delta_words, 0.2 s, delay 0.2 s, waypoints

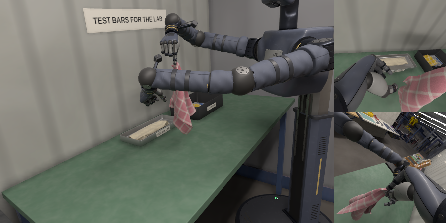R 20 123 1053, -3 98 -21, -17 -21 -96, 0, tips 13 39 126, 17 51 126, 7 45 62, -10 43 56, -22 42 51. L -57 272 1014, 50 67 55, 78 -8 -62, 15, tips 15 -26 124, 15 -68 126, 6 -43 74, -10 -41 66, -22 -39 60. Base. Camera 530, -3 31 95, 100 9 0

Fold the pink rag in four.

R right 0 tipaway 0 open 1t503517495i503485495m500500501r500500500l501500500 L down 4 away 26 tipnear 1 cw 5 tipright 1 close 1t500501500i500500500m500500499r500500500l500500500 B500500500
